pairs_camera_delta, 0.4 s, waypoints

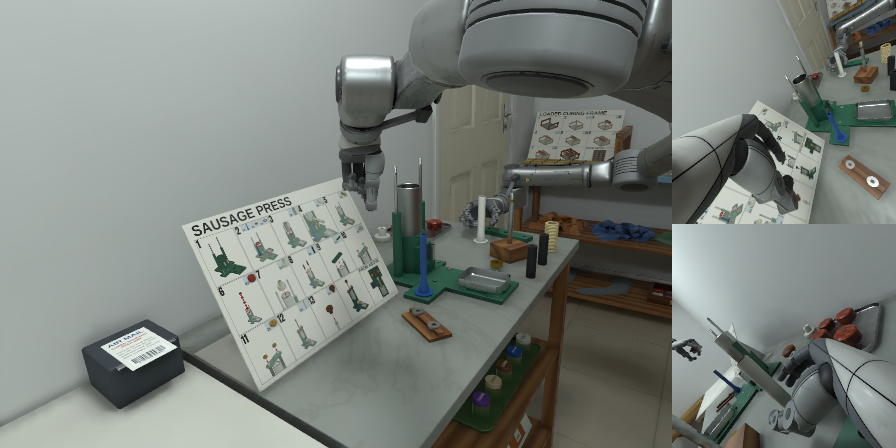R 430 -7 1281, -25 50 -83, -96 -2 28, 42, tips 14 22 134, 26 80 135, 7 80 135, -11 43 71. L 58 -30 762, 7 95 30, 10 29 -95, 11, tips 17 -31 122, 18 -70 123, 7 -47 80, -11 -43 71. Base. Camera 1202, -7 -95 -30

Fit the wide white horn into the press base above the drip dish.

R: position x=+0 y=+0 z=-1 rotation rx=+0.5 ry=+0.2 rz=-0.5 grip=-16 thumb thumb_x=+0 thumb_y=+7 thumb_z=-1 index index_x=-1 index_y=-4 index_z=+0 middle middle_x=-1 middle_y=-5 middle_z=-1 ring ring_x=+0 ring_y=+0 ring_z=-1 | L: position x=+0 y=+0 z=+0 rotation rx=-0.1 ry=-0.9 rz=-0.2 grip=-1 thumb thumb_x=+0 thumb_y=+0 thumb_z=+0 index index_x=+0 index_y=+0 index_z=+0 middle middle_x=+0 middle_y=+0 middle_z=+0 ring ring_x=+0 ring_y=+0 ring_z=+0 | base forward=+0 left=-1 turn_left=+0.0
